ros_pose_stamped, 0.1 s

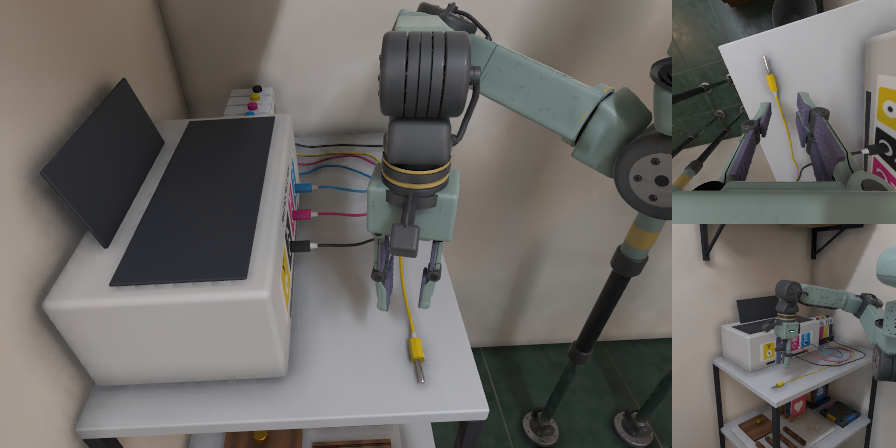R 568 110 87, 2 6 -100, 97 -25 0, 32. Camera 634 463 479, 2 -77 -63, -100 2 -5
pose: {position: {x: 0.5679, y: 0.1103, z: 0.0870}, orientation: {x: -0.791, y: -0.610, z: -0.026, w: 0.017}}
gripper: {position: 0.0324}

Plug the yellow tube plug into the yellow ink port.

pose: {position: {x: 0.5568, y: 0.1226, z: 0.0709}, orientation: {x: -0.731, y: -0.682, z: -0.022, w: 0.021}}
